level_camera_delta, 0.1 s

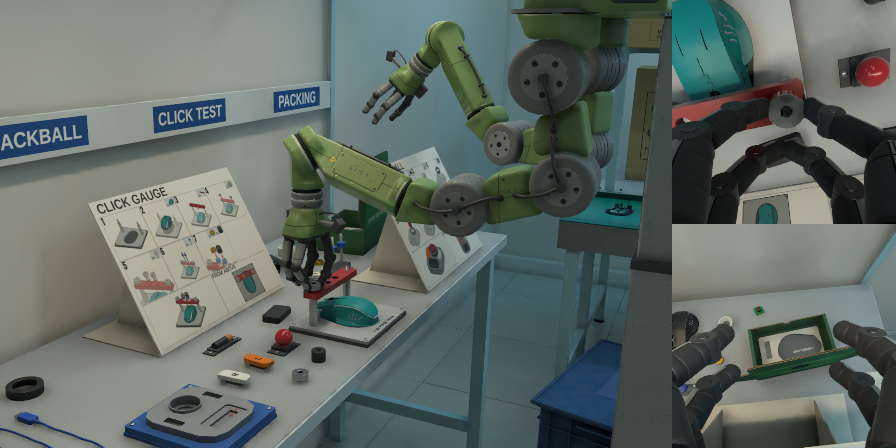R 116 197 1882, -57 74 35, 53 0 85, 74, tips 18 -45 146, 18 45 147, -18 45 147, -18 -45 147. L -51 463 1333, 0 100 0, -66 0 -75, 20, tips 20 19 145, 18 -17 146, -18 -3 146, -18 6 145. Base. Camera 562, 0 25 97, 100 -1 0

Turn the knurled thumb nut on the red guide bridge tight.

R500500500500500500501t500500500i500500500m500499500r500500500 L499499501500503500485t499475488i500536479m500534475r500466476 B500500500
